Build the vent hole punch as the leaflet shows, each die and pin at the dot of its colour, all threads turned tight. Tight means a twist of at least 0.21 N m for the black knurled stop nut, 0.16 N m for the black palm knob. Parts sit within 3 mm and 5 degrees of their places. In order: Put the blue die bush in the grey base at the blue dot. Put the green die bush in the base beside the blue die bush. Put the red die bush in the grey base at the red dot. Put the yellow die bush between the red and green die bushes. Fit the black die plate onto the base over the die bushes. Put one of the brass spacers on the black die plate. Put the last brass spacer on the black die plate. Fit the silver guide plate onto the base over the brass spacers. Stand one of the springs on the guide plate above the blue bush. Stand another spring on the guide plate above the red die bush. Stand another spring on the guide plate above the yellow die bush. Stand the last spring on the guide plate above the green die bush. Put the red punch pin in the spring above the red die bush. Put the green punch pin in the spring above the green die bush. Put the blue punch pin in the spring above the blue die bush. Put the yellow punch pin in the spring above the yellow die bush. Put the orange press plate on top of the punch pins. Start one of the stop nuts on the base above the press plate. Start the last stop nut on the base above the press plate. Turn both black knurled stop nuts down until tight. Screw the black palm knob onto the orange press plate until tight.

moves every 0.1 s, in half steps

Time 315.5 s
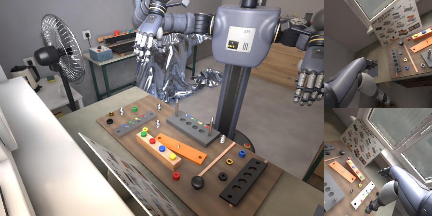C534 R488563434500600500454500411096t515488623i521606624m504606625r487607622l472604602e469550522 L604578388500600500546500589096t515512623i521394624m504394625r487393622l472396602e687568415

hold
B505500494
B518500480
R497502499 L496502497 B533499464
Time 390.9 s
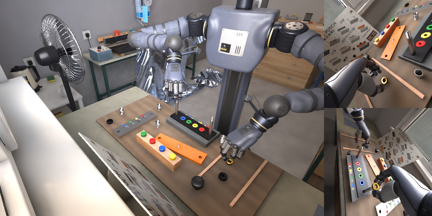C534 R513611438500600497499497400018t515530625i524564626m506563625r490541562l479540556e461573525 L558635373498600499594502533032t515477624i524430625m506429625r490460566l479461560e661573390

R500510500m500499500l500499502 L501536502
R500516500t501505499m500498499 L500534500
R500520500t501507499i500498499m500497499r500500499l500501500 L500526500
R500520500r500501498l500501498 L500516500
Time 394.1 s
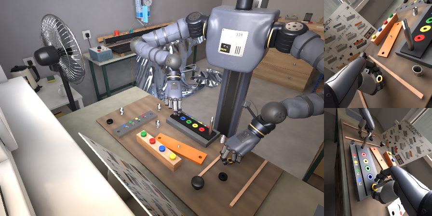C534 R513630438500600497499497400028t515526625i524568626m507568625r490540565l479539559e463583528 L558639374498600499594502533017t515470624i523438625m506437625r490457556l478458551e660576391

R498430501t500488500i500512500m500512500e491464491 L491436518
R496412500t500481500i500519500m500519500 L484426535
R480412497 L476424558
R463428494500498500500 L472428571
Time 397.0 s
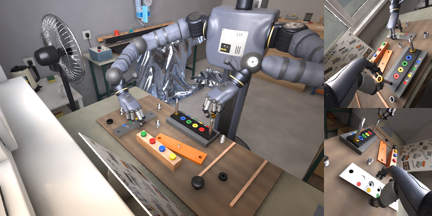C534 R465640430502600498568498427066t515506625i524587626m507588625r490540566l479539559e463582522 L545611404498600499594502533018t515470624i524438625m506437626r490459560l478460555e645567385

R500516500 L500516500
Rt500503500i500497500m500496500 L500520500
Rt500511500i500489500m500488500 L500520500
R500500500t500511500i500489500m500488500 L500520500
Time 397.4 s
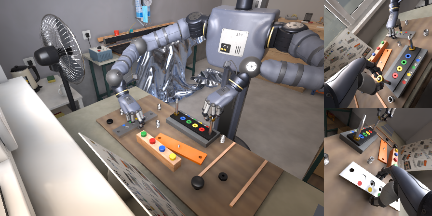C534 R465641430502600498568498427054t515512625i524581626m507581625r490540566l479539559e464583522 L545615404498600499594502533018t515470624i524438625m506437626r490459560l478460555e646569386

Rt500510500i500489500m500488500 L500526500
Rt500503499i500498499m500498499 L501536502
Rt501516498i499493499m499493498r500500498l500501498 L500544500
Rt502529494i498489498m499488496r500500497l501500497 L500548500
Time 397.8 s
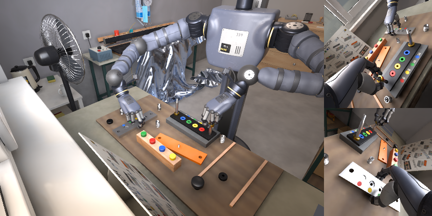C534 R465642430501600498568498427051t515513624i524579625m506579625r490540565l479539558e464583522 L545623404498600499594502533018t515470624i524438625m506437625r490459560l478460555e646573386

Rt502532493i498486498m499486496 L500546500
Rt503533492i499483497m500483495r500500497l501501497 L501542502
Rr500500497l501501498 L500532500
Rl500500498 L500522500
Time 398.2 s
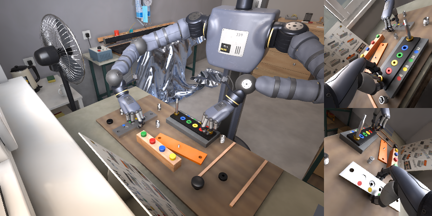C534 R465642430501600498568498427050t515514624i524579625m507579625r490540561l479540555e464583522 L545631404498600499594502533018t515470624i524438625m506437625r490459560l478460555e646577387

Rt502532492r500500497l500500498 L500512500
L500506500
Rr500501497l500501498
hold
hold
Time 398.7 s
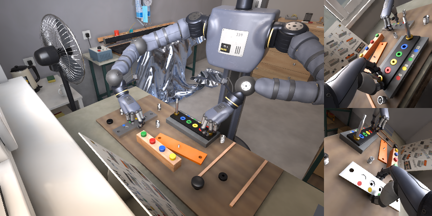C534 R465642430501600498568498427050t515514624i524579625m507579625r490541558l479540552e464583522 L545633404498600499594502533018t515470624i524438625m506437625r490459560l478460555e646578388

Rr499501499l500501499 Lt500498500m500502500
Lt500499500i500500501m500501500
Lt500502500i500498500m500498500
Rr500501499l500501499 Lt500503500i500497500m500497500
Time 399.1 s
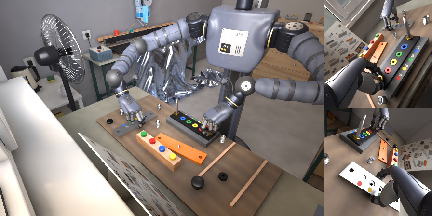C534 R465642430501600498568498427050t515514624i524579625m507579625r490542557l478541552e464583522 L545633404498600499594502533020t515471625i524437626m506436626r490459560l478460555e646578388

Lt500504500i500496500m500496500
Li500495500m500496500r500500501
Lt500501500r500500502l500500502
Lr500500503l500501504
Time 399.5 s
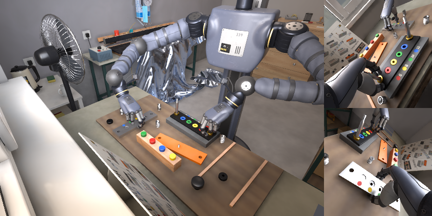C534 R465642430501600498568498427050t515514624i524579625m507579625r490542556l478542551e464583522 L545633404498600499594502533028t515475625i524432626m506432626r490459561l478460555e646578388

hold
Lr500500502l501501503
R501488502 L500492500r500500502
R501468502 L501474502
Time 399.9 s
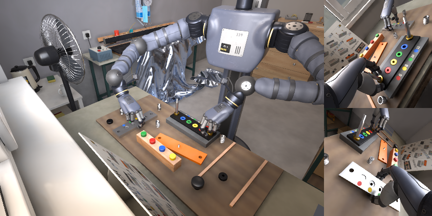C534 R465641430501600499568498427050t515514624i524579625m507579625r490542556l478542551e463583522 L545632404498600499594502533028t515475625i524431626m506431626r490459564l479461559e646578388

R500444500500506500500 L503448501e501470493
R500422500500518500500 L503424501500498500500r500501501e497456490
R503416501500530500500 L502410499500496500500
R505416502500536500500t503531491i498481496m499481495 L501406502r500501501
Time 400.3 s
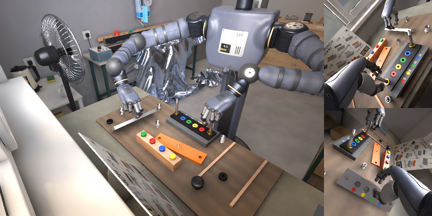C534 R465627430501600498559498419011t517539619i523565623m506565621r490542556l478542551e461577526 L545618404498600499594503535028t515475625i524431626m506431626r490459565l479461559e646571386

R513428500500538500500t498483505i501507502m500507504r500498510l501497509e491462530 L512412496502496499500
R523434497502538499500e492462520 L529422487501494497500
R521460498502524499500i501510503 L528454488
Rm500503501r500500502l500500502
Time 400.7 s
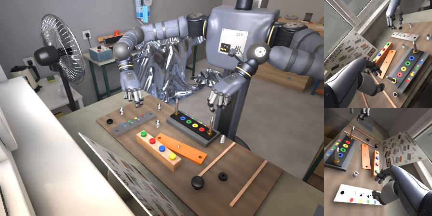C534 R469614430501600498538498408031t515525624i524571625m506571625r490540565l479539559e460570531 L549602402498600499593502538028t515475625i524431626m506431626r490460566l479461559e649563386

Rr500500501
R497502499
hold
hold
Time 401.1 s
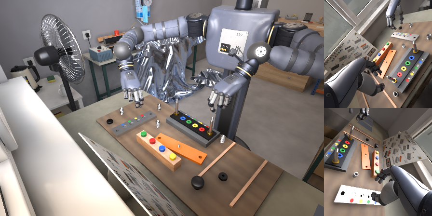C534 R469614430501600499538498407035t514522624i524572625m506572625r490540566l479539559e460570531 L549602402499600499593501538028t515475625i524431626m506431626r490460566l479461559e649563386

R496520502500490500500t501498500i500501500m500502500
R488542502500478500500t501490500i500510500m500510500
R481562503500470500500t500484500i500515500m500515500
R479568504500466500500m500513500
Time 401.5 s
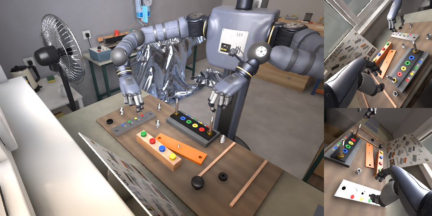C534 R467621430501600499550498413051t515514624i524580626m506580625r490540566l479539559e461574529 L549602402499600499593501538028t515475625i524431626m506431626r490460566l479461559e649563386

R485560506500470500500t500492500
R488542504498478501500
R494524501498486501500
R496514502500492500500
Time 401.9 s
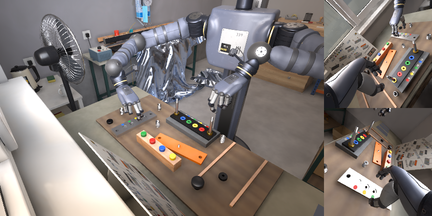C534 R464631431501600498564498423066t515506624i524587625m506587625r490540566l479539559e462579525 L549602402499600499593501538028t515475625i524431626m506431626r490460566l479461559e649563386

hold
hold
hold
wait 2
R500512500
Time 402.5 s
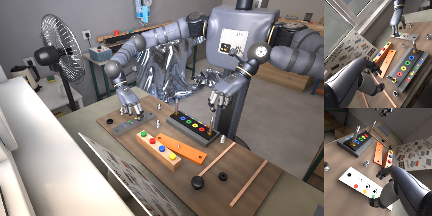C534 R464632431501600499565498424066t515506624i524587625m506587625r490540566l479539559e462579525 L549602402499600499593501538028t515475625i524431626m506431626r490460566l479461559e649563386

R502524499
R502532499
R500534500
R498532501
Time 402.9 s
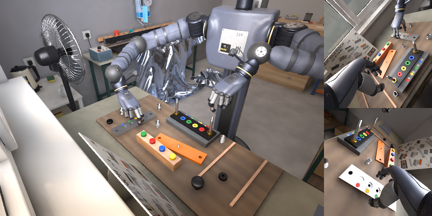C534 R464638431501600499565498424066t515506624i524587625m506587625r490540566l479539559e463582524 L549602402499600499593501538028t515475625i524431626m506431626r490460566l479461559e649563386

R500526500e502504499
R500516500
R500506500
hold
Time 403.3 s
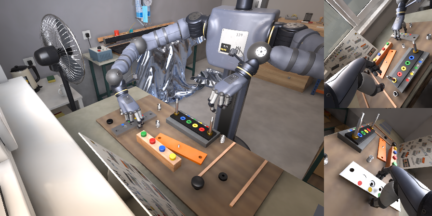C534 R464642431501600499565498424066t515506624i524587625m506587625r490540566l479539559e463582523 L549602402499600499593501538028t515475625i524431626m506431626r490460566l479461559e649563386

hold
Rt500505500i500496500m500496500
Rt500513500i500488500m500488500
R500502500t500513500m500488500
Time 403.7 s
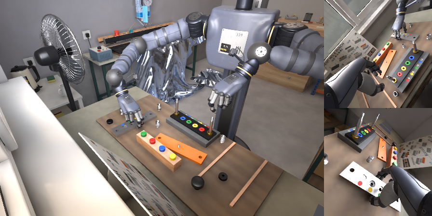C534 R464642431501600499565498424053t515513624i524581626m506581626r490540566l479539559e463582523 L549602402499600499593501538028t515475625i524431626m506431626r490460566l479461559e649563386

Rt500511500i500489500m500489500
Rt500510499i499496499m500497498r500500499l500500499
Rt501522496i499491498m500492497r500500497l500500497
Rt502533492i499486497m499487495l501500497
Rr500500497
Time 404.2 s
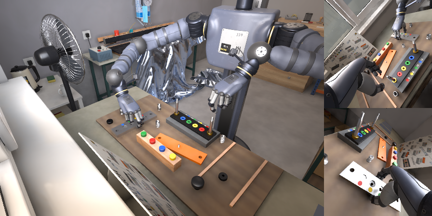C534 R464642431501600499565498424050t515514624i524580625m506580625r490540564l479539557e463582523 L549602402499600499593501538028t515475625i524431626m506431626r490460566l479461559e649563386

Rt503532492i499482497m499483496r500500497l501501498
Rl501500498
Rr500500497l500500498
R500498500r500500497l500500498
R500486500
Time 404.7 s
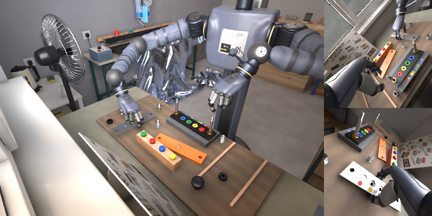C534 R464642431501600499565498424050t515515624i524580625m506580625r490540560l479540554e463582523 L549602402499600499593501538028t515475625i524431626m506431626r490460566l479461559e649563386

R500472500r500501497l500501498
R500462500
R503462501
R500472500i498483497m500484496r500501499l500501499
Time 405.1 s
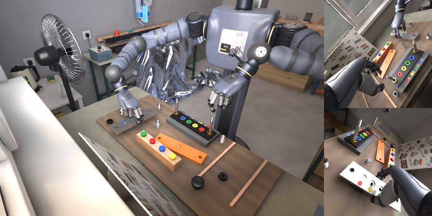C534 R464636431501600499565498424050t515514624i524579625m506579625r490541557l479541552e462580524 L549602402499600499593501538028t515475625i524431626m506431626r490460566l479461559e649563386

R500484500
R500492500
Rr499501499
hold
